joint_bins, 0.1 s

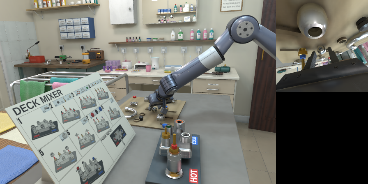R joints -8 65 59 -58 45 -83, 736 -45 35, 45 -54 -71, 77 63 1, 41. Torso joints 529. Base. Camera 473 920 416, 33 -90 -28, -94 -33 -4

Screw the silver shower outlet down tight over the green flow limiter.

128 129 128 127 127 129 96 128 128 128 128
